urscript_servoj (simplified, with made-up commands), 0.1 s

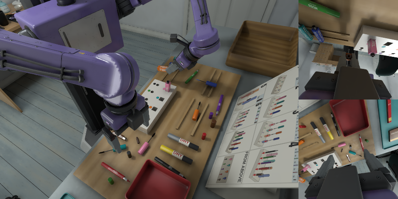R joints 138 26 40 90 110 86 -168, 539 -175 187, 0 0 -100, 0 -100 0, 94. L joints 121 38 47 97 0 -110 85, 398 183 111, -62 -13 -78, 20 -98 0, 17. Torso joints 657. Base. Camera 773 -312 610, -49 46 -74, 74 67 -7
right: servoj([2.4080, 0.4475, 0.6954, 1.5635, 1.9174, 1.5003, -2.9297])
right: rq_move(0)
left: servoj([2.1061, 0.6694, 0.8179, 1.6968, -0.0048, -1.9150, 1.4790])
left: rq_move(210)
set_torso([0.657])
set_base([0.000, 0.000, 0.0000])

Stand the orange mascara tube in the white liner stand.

right: servoj([2.4094, 0.4480, 0.6953, 1.5636, 1.9174, 1.5010, -2.9304])
left: servoj([2.2864, 0.6486, 0.9095, 1.8487, -0.2132, -1.7209, 1.5940])
left: rq_move(255)
